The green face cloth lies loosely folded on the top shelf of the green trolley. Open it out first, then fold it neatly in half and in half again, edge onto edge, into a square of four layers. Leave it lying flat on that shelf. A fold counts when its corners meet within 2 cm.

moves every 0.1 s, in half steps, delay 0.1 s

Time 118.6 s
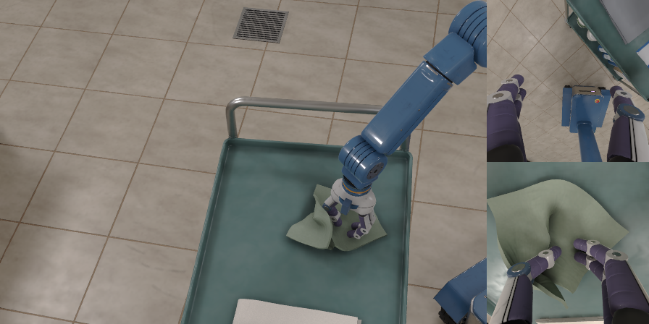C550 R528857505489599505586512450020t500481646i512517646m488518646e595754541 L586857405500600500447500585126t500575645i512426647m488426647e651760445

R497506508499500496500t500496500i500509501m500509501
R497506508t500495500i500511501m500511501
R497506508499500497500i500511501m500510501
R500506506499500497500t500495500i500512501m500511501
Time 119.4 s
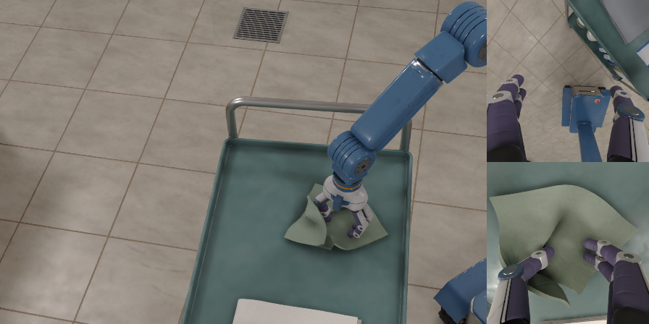C550 R525857507493600503586507450046t500469646i512533646m488532646e592756543 L586857405500600500447500585126t500575645i512426647m488426647e651760445

R501506504t500496500
R501506504500500500500t500495500i500510501m500511500
R500506506500500500500m500508501
R500506506t500494500i500509501m500509501
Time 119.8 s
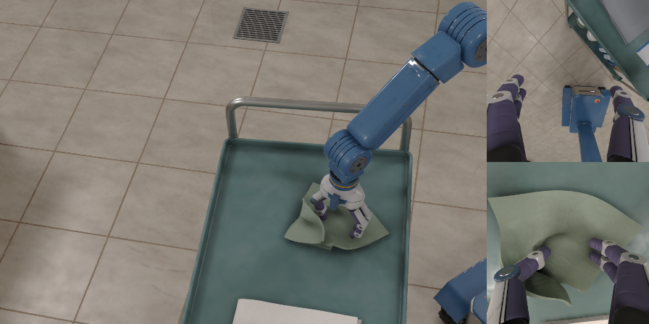C550 R524857508495600503586506450060t500464646i512541646m488541646e591757544 L586857405500600500447500585126t500575645i512426647m488426647e651760445

R500506506500500500500m500506501
R500506506t500493500i500509500m500507500
R500506506t500494500i500507500
R500506506t500491500i500508500m500507500
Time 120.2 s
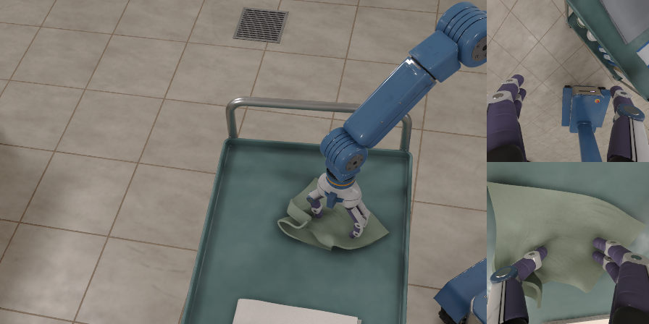C550 R522857508495600502587505450072t500458646i512547646m488547646e590758545 L586857405500600500447500585126t500575645i512426647m488426647e651760445

R500506506501500498500m500505500
R500506506t500491499i500507500m500506500
R500506506t500493499
R500506506t500491499i500507500m500506500
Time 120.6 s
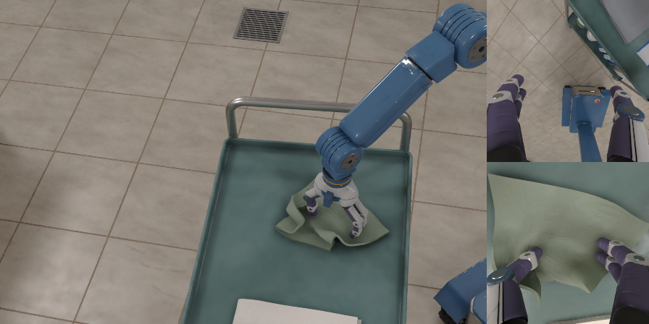C550 R521857509497600501587503450084t500451645i512552646m488552646e589759546 L586857405500600500447500585126t500575645i512426647m488426647e651760445

R500506506t500492500
R500506506t500490500i500507500m500506500
R500506506
R499506508500502500500t500492499i500507500m500506500
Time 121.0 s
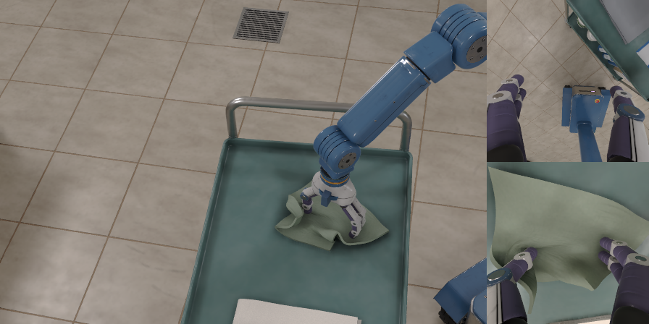C550 R520857510497600501587504450097t500442645i512556646m488556646e588759546 L586857405500600500447500585126t500575645i512426647m488426647e651760445

R499506508
R500506506500500500500t500493499i500507499m500506499
R500506506i500506499
R500506506t500493499i500508499m500507499
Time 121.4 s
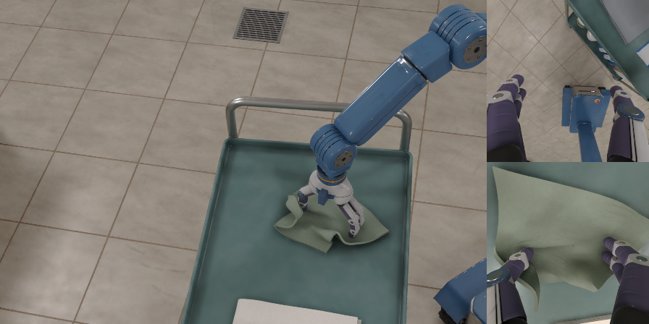C550 R519857510498600501587502450108t500437645i512562646m488561646e587760547 L586857405500600500447500585126t500575645i512426647m488426647e651760445

R500506506501500498500
R500504506t500492499i500508499m500507500
R500504506
R499506508t500493499i500507499m500506500
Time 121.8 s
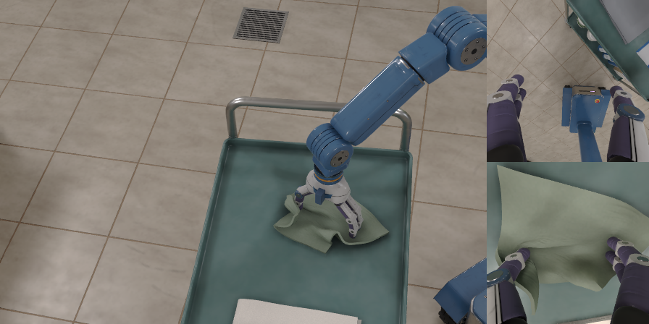C550 R518857511498600501587502450120t500431644i512568646m488568646e586762548 L586857405500600500447500585126t500575645i512426647m488426647e651760445

R499504508t500495500
R500504506t500495500i500507500m500505500
R500504506t500498501i500505500
R502504507501500498500t500497500i500506499m500505499
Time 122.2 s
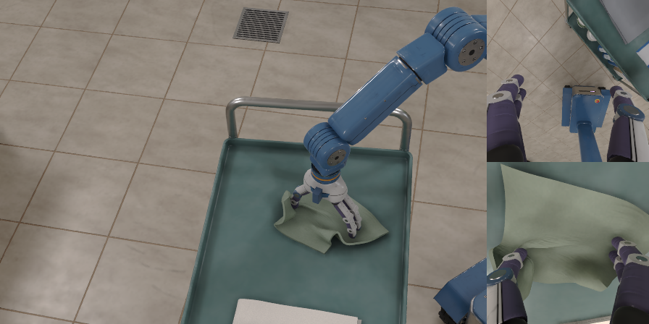C550 R516857512498600501587502450126t500427645i512574646m488573646e586763548 L586857405500600500447500585126t500575645i512426647m488426647e651760445

R502506507t500498500i500503499m500504499
R499504508t500498500i500502500m500503500
R500494506t500499501i500500501
R502482505t500500501i500499501m500499501
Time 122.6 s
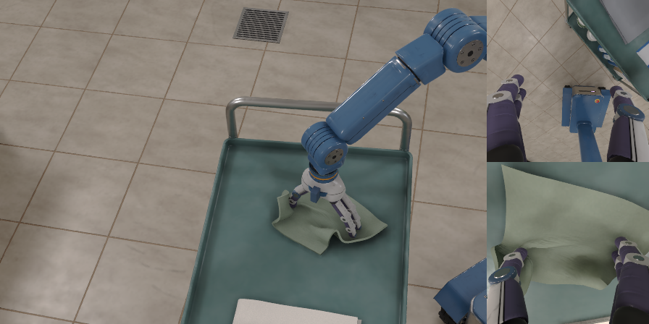C550 R515857513499600501587502450126t500427646i512578645m488577646e585764548 L586857405500600500447500585126t500575645i512426647m488426647e651760445

R505464504i500497501m500498501
R508446503t500501500i500496501m500496501
R508434503t500499499i500497500
R507432505i500498500
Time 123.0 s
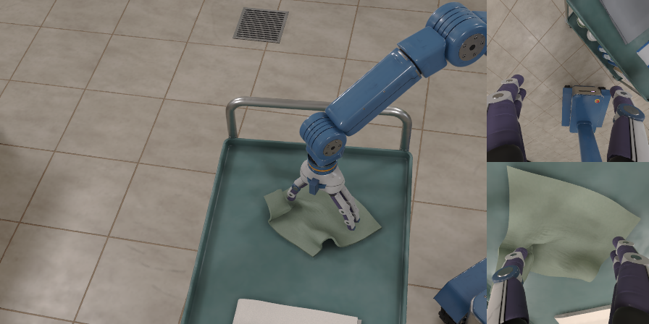C550 R515849513499600501587501450126t500427646i512574647m488574647e586760549 L586857405500600500447500585126t500575645i512426647m488426647e651760445

R505444504
R505460504
R506478502
hold
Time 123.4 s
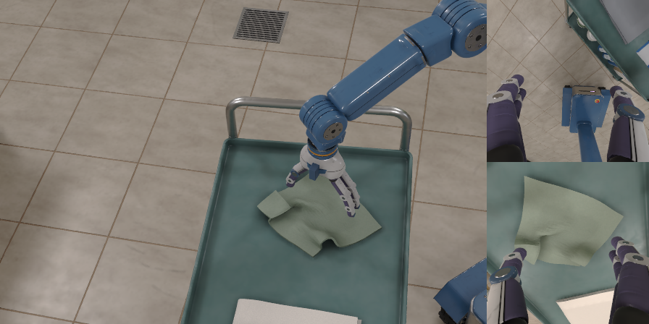C550 R515838513499600501587501450126t500426645i512573647m488573647e589756550 L586857405500600500447500585126t500575645i512426647m488426647e651760445

hold
hold
hold
hold
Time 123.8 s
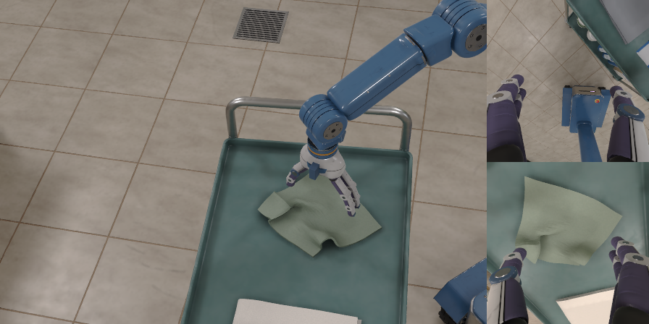C550 R515838512500600501587501450126t500426645i512573647m488573647e589756550 L586857405500600500447500585126t500575645i512426647m488426647e651760445

hold
hold
hold
hold
R499502502497506501500t500512500i500488500m500489500
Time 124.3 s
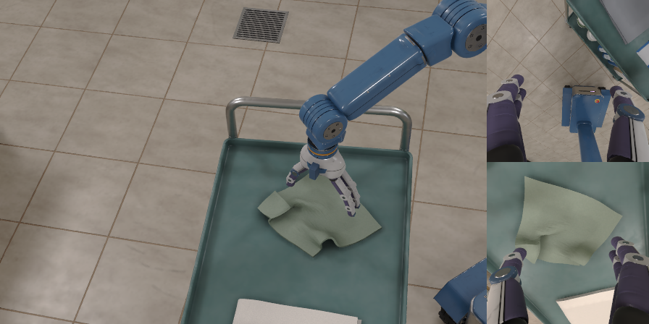C550 R515838512500600501587501450126t500426645i512573647m488573647e589756550 L586857405500600500447500585126t500575645i512426647m488426647e651760445

R495504502497512503500
R493506502497514503500t500511499i500489499m500490499
R491506501497514503500t500507499i500490499m500490499
R491508501496514505500t500506500i500489500m500489500
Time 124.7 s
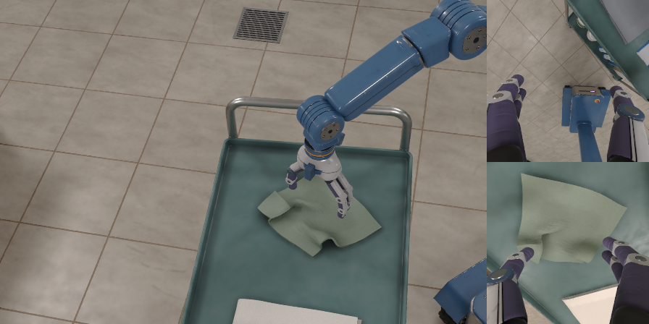C550 R513839512498600499582501443104t500439645i512559647m488561647e588757550 L586857405500600500447500585126t500575645i512426647m488426647e651760445

R493508502498514506500t500505500i500488500m500489500
R493506502499514504500t500506500i500494500m500489500
R493506502497514503500t500507500i500495500m500496500
R493508502496514505500t500508500i500497500m500496500
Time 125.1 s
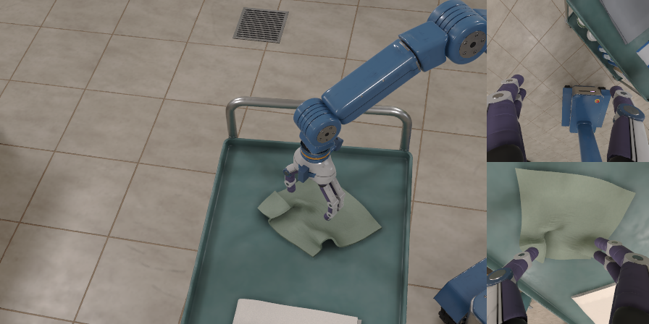C550 R510841511495600498576502435084t500446645i512548646m488547647e587760550 L586857405500600500447500585126t500575645i512426647m488426647e651760445

R492506504496514505500t500500501i500496500m500497500
R492506504497516503500t500512500i500487499m500486499
R493506502499514504500t500503500i500499500m500499500
R495508502499514504500t500504499i500499500m500499500
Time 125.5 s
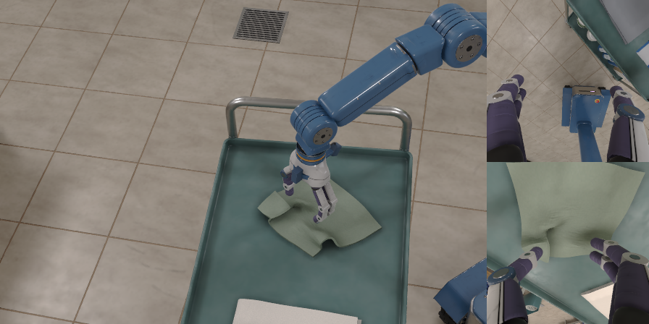C550 R507843511493600496568502427067t500455646i512540646m488539646e585762550 L586857405500600500447500585126t500575645i512426647m488426647e651760445

R495508502497514503500t500498499i500505500m500506500
R495508502497514503500t500499500
R497508503497514503500i500503500
R499510504499514504500
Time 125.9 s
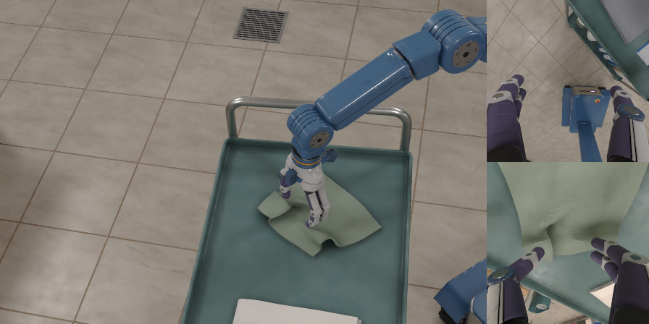C550 R503845510490599495561502421072t500455645i512543646m488544646e584765549 L586857405500600500447500585126t500575645i512426647m488426647e651760445

R499510504499514504500
R499512504497514503500
R500514506497514503500
R502512507499514502500
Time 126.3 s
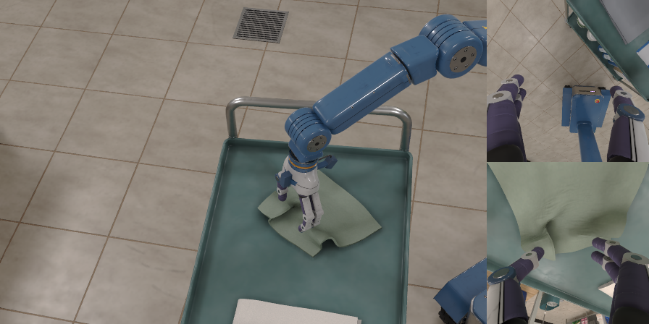C550 R500847509487599494552502415073t500454646i512544646m488545646e583767549 L586857405500600500447500585126t500575645i512426647m488426647e651760445

R504512506499512502500t500497500i500503500m500503500
R506524506497506501500
R507536509496500501500
R507542509496496501500
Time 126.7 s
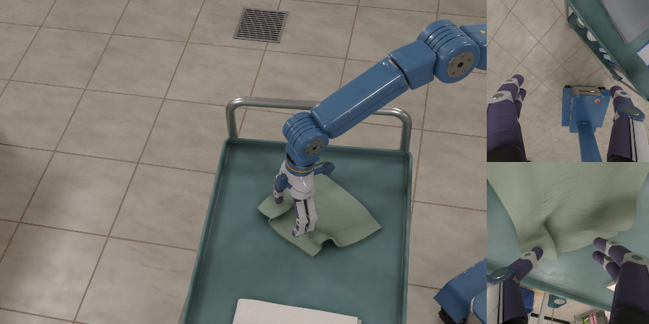C550 R498850509484599493546501411078t500452646i512547646m488547646e582770548 L586857405500600500447500585126t500575645i512426647m488426647e651760445

R508542507496496501500
R510534508
R512526509498498499500t500497500i500503500m500503500
R512518507496498499500t500496500
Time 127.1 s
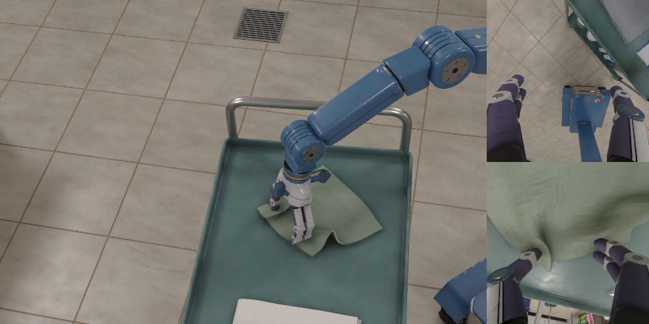C550 R496857509483598490548499412079t500452646i512547646m488547646e580774549 L586857405500600500447500585126t500575645i512426647m488426647e651760445

R511516506496500501500t500494500i500506501m500505500
R509516503497500501500t500494500i500506501
R509516503497500501500t500493500i500507500m500504500
R511516504497500501500t500493500i500507500m500504500
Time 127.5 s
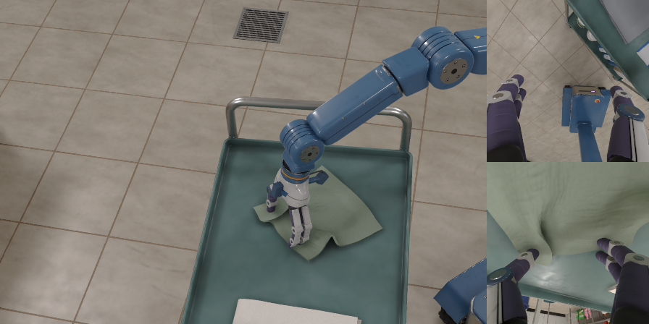C550 R494857507481597486549497413089t500446645i512552647m488552647e580775549 L586857405500600500447500585126t500575645i512426647m488426647e651760445

R511516504497500501500t500493499i500508500m500505500
R511516504499500502500t500494499i500507500
R509516503499500502500t500493499i500507499m500505500
R509516503497500501500
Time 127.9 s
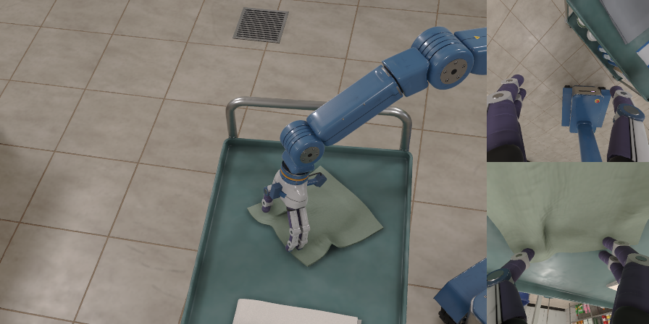C550 R493857506478596484549497413104t500438645i512561647m488557647e580776549 L586857405500600500447500585126t500575645i512426647m488426647e651760445

R511514504497500503500t500494500i500505500m500505500
R511514504t500495500
R511514504499500502500t500494500i500504500m500505500
R509514503497500503500
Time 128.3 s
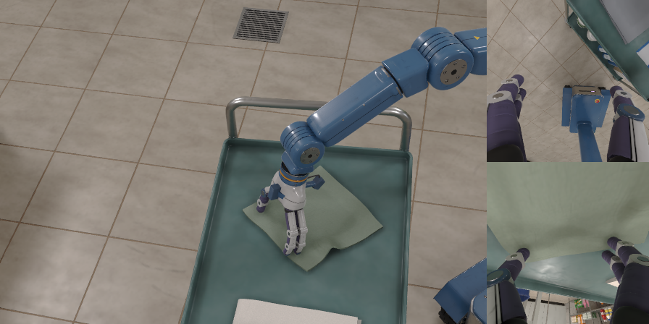C550 R491857505474595482549497413117t500431644i512568646m488562647e580776549 L586857405500600500447500585126t500575645i512426647m488426647e651760445

R509514503497500503500t500496500i500503500m500505500
R509514503t500499501
R509514503499500502500t500499501i500504501m500504500
R512516502499500502500t500500501
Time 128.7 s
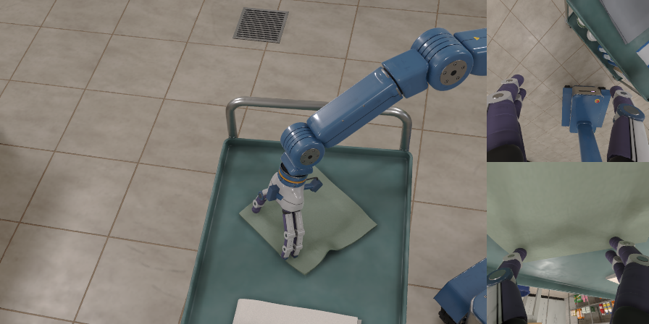C550 R489857504471594480550497413125t500427644i512570646m488568647e580776549 L586857405500600500447500585126t500575645i512426647m488426647e651760445

R512516502497500501500t500498500i500505500m500504500
R509516503497500501500t500499500
R509516503499500502500t500500501
R515516505500500500500t500501501
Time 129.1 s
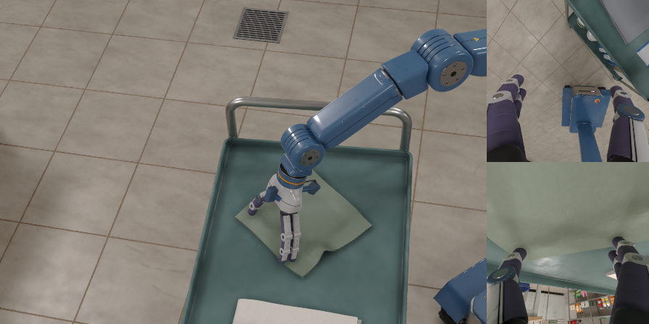C550 R487857502468592478550497413126t500426645i512575646m488572647e579777549 L586857405500600500447500585126t500575645i512426647m488426647e651760445

Rt500502501
Ri500500499
Ri500499500
R520514509
R520504509
R521492512t500506501i500493501m500494500
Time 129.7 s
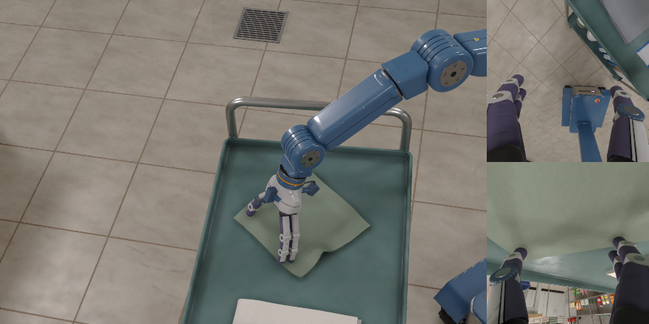C550 R486857502466591477550497413126t500427646i512575646m488573647e579777549 L586857405500600500447500585126t500575645i512426647m488426647e651760445

R522488516t500511500i500487500m500488500
R522490523502500494500t500510499i500488500m500488500
R519492524t500508499i500489500m500489500
R519496524502500494500t500506500i500489500m500489500
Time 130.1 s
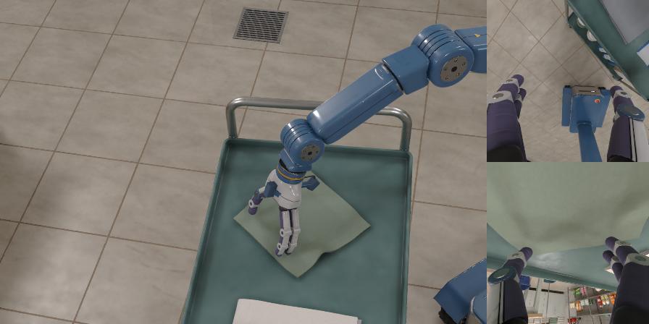C550 R486853503467592477550497414108t500437646i512563647m488561647e580774550 L586857405500600500447500585126t500575645i512426647m488426647e651760445

R521496525502500494500t500505500i500488500m500489500
R521494525504500495500t500505500i500489500m500489500
R521494525504500495500t500507500i500489500m500489500
R519496524503500492500t500508500i500488500m500489500
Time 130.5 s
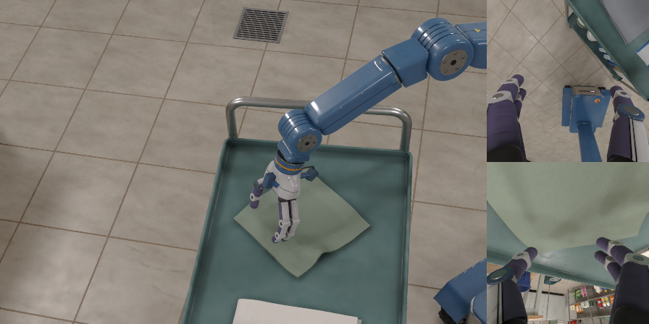C550 R487850506469593478550496414088t500444646i512549647m488548647e580772552 L586857405500600500447500585126t500575645i512426647m488426647e651760445

R518500526t500509500i500488500m500488500
R520502526504498495500t500509500i500488500m500488500
R518502526504496495500t500509500i500494500m500495500
R518502526502496494500t500508500i500495500m500495500
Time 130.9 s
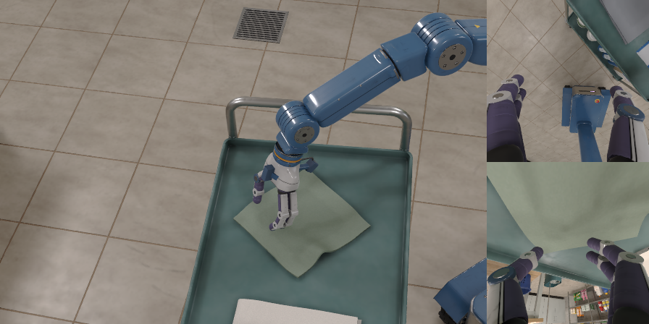C550 R487848510472594479551496414064t500454646i512535647m488535647e580770554 L586857405500600500447500585126t500575645i512426647m488426647e651760445

R520506526502498494500t500511500i500496500
R520506528502496494500t500505499i500495499m500495499
R520506528503496492500t500519495i500483496m500483496
R518506528502496494500t500505499i500497499m500497499
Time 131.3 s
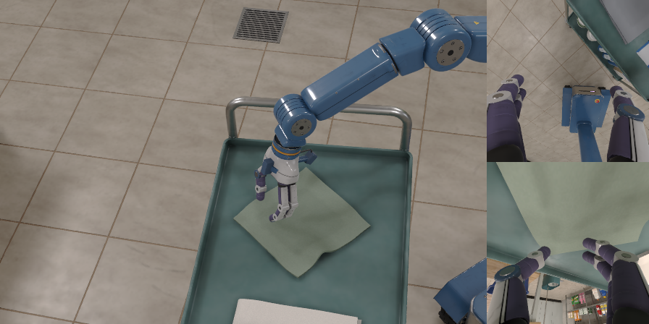C550 R488847514475595479553496416048t500465646i512530647m488530647e579770556 L586857405500600500447500585126t500575645i512426647m488426647e651760445

R518508528502496494500t500515497i500492498m500492498
R518508528502496494500t500496502i500508502m500508502
R520508528502496494500
R520508528502496494500
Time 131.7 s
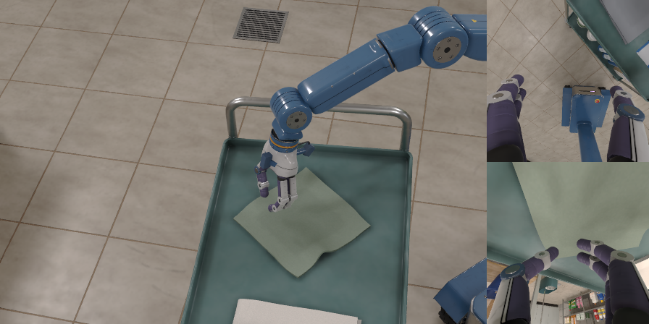C550 R488848518479596479556494417028t500477644i512522645m488522645e578770559 L586857405500600500447500585126t500575645i512426647m488426647e651760445

R518506528502498494500
R518506528502498494500
R517506530502496494500t500499500
R518506528504496495500
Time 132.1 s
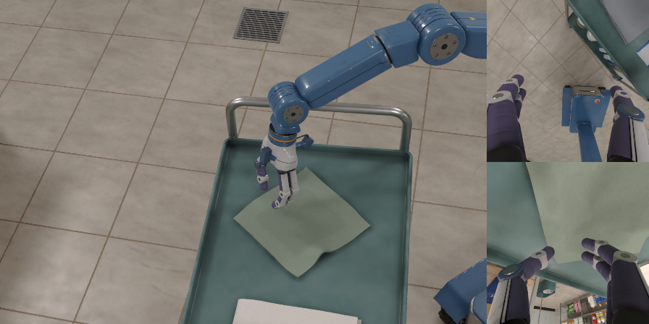C550 R489848523482596480558493419041t500471645i512529647m488529647e578770561 L586857405500600500447500585126t500575645i512426647m488426647e651760445

R518506528504496495500
R520504528502496494500
R520504528502496494500
R518504526501498496500
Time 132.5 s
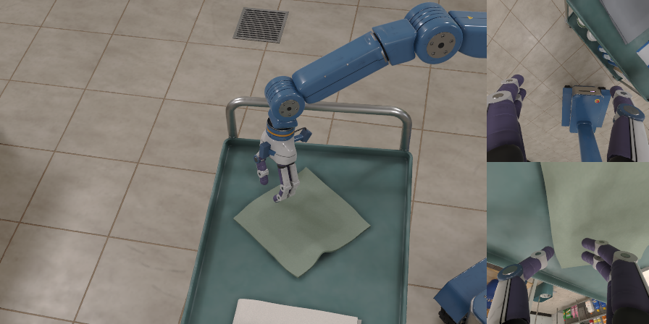C550 R490849528486597480561493421042t500470645i512529647m488529647e577771563 L586857405500600500447500585126t500575645i512426647m488426647e651760445

hold
R516502510501500498500
hold
hold
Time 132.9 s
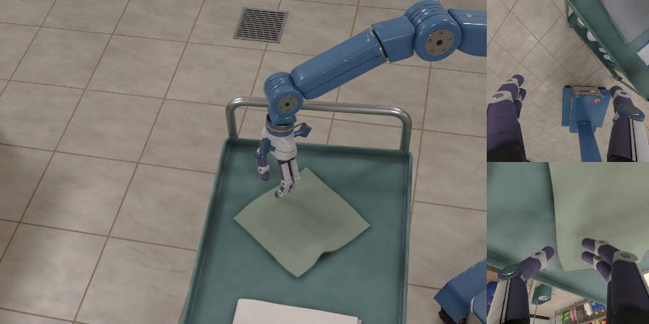C550 R490849530488597481562492422042t500470645i512529647m488529647e577771565 L586857405500600500447500585126t500575645i512426647m488426647e651760445

R517502500500506500500t500494500i500506500m500506500
R520500492502514501500t500489500i500511500m500511500
R523498485502520501500
R525498477502524501500
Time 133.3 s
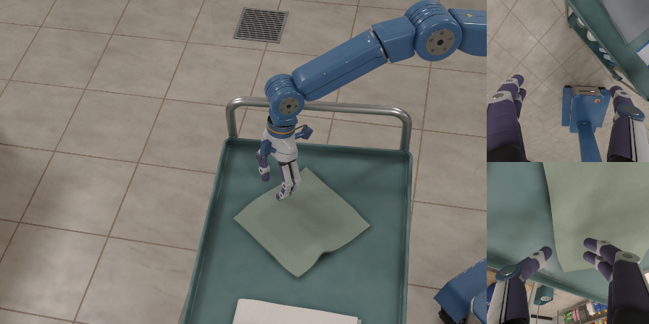C550 R491849529487597482559492419052t500465645i512534647m488534647e577770564 L586857405500600500447500585126t500575645i512426647m488426647e651760445

R525500473502530501500t500498500
R526500469500534500500
R525498466499534502500
R526498465501534503500
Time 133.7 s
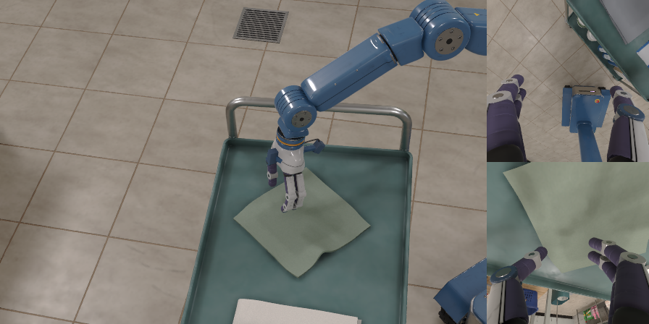C550 R494850522484598486540493409063t500459645i512539647m488539647e580766560 L586857405500600500447500585126t500575645i512426647m488426647e651760445

R527498465502536501500
R528498463502536501500
R526498465500536500500
R526498465500534500500
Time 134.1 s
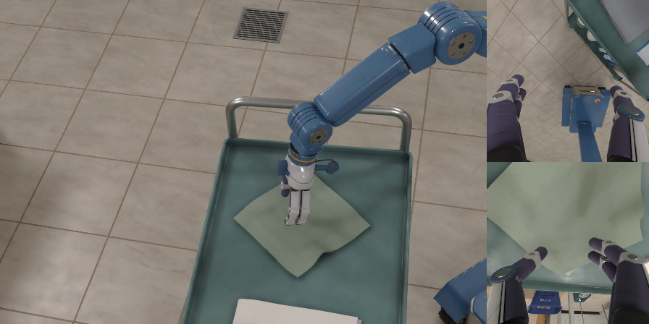C550 R499850514480598492515495401063t500459645i512540647m488539647e583763553 L586857405500600500447500585126t500575645i512426647m488426647e651760445

R526500465500536500500
R526500465502534501500
R526498463502534501500
R527500465500534500500
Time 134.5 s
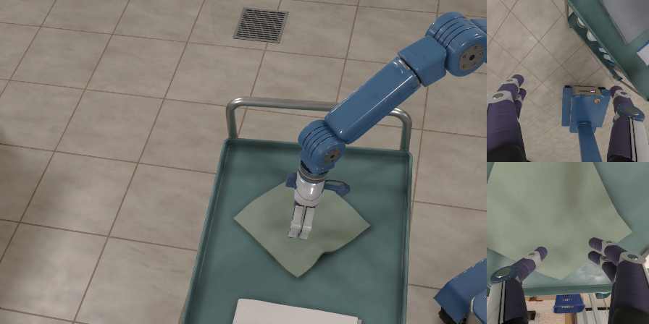C550 R503850505478598498489496401063t500459645i512540647m488539647e586764545 L586857405500600500447500585126t500575645i512426647m488426647e651760445

R529502468500536500500
R532504471503534499500
R533508474503532499500
R533514478503530499500
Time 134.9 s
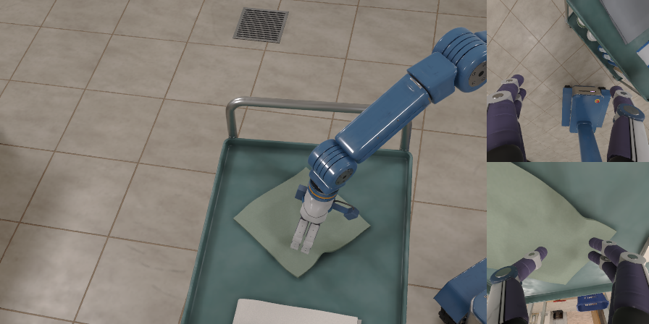C550 R507850497479598505464497407063t500459645i512540647m488539647e589768538 L586857405500600500447500585126t500575645i512426647m488426647e651760445

R527528491503520499500
R521538501
R520540509501502496500
R517534511t500497500i500503500m500503500
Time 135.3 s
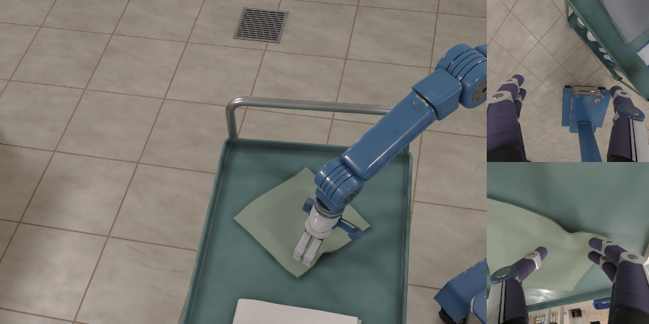C550 R509854492479597509450497413063t500459645i512540647m488539647e589773533 L586857405500600500447500585126t500575645i512426647m488426647e651760445

R517522512502502501500
R517514512505504504500t500495500i500506500m500505500
R516514510507506505500t500495500i500506500
R514514509507506505500t500493500i500508500m500505500
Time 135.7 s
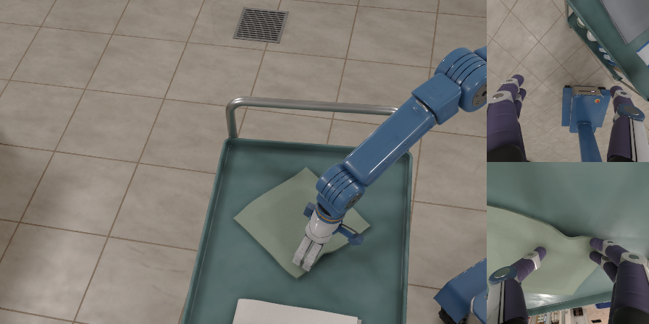C550 R509857491478597510449497414068t500457645i512542646m488542647e589775532 L586857405500600500447500585126t500575645i512426647m488426647e651760445

R516514510505506504500t500493500i500507500
R517514512505506504500t500491500i500509500m500505500
R517514512507506505500i500508500
R515514512507504505500t500494500i500508500
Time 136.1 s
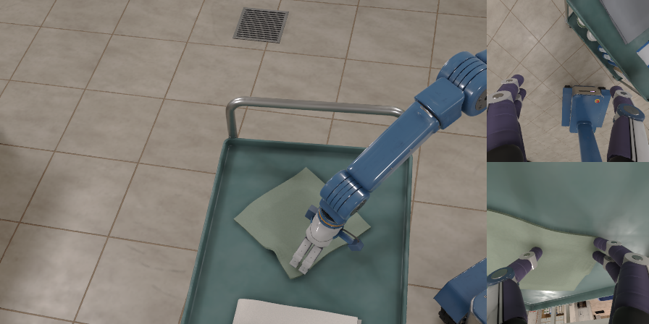C550 R509857491473595514445496417080t500451645i512547646m488547647e590776531 L586857405500600500447500585126t500575645i512426647m488426647e651760445

R515512512506502502500
R517508512
R518500515
R517488517t500506500i500497500m500494500
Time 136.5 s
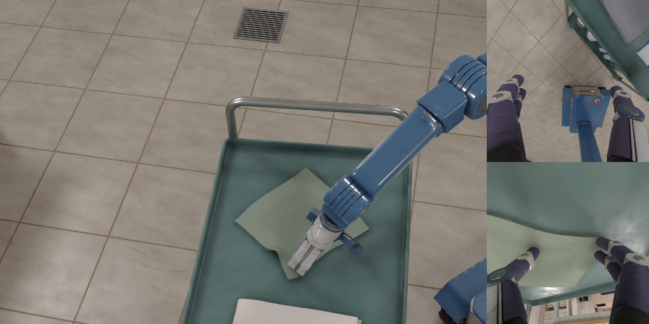C550 R508857490470594516443496418087t500447645i512551647m488550647e591777530 L586857405500600500447500585126t500575645i512426647m488426647e651760445

R517474519503498499500t500515500i500489500m500488500
R514468520503494499500i500488500m500488500
R506480530501482498500i500488500m500488500
R498496542501470498500i500488500m500489500
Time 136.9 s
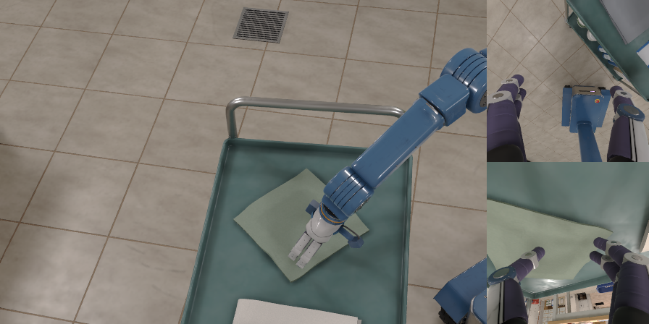C550 R508850491469594516445496417068t500457645i512545647m488540647e592772531 L586857405500600500447500585126t500575645i512426647m488426647e651760445

R492502546499464496500t500503500i500488500m500495500
R490502545499464496500t500510500i500495500m500495500
R490502545499464497500t500505500i500495500
R486500544499464497500t500505500
